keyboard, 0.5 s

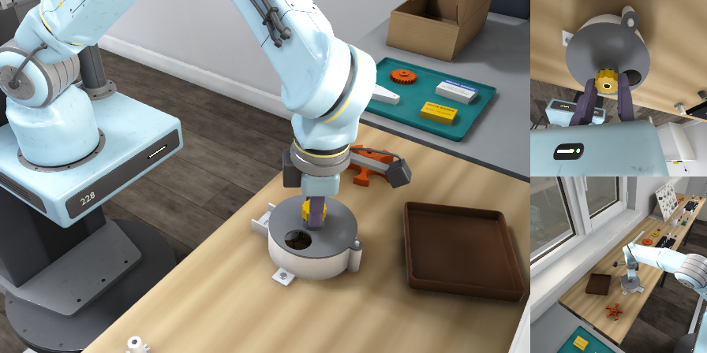R 63 441 458, 0 100 1, 1 1 -100, 30. Camera 518, 0 64 77, 100 0 0

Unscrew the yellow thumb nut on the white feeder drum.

> d13 r1 w8 q60 x9
